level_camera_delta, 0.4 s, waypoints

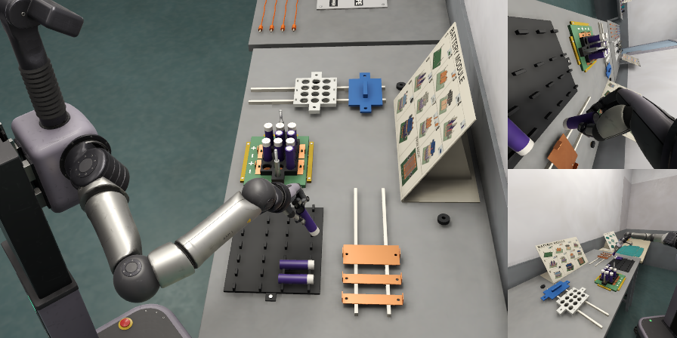R 3 1142 1100, 47 88 -5, 14 -2 99, 9, tips 12 24 105, 13 54 105, 5 37 55, -8 34 49. Base. Camera 1263, -6 67 74, 100 9 0

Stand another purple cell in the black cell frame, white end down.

R481461596510525517491t500510498i501490497m500501498r500501499 B500500500
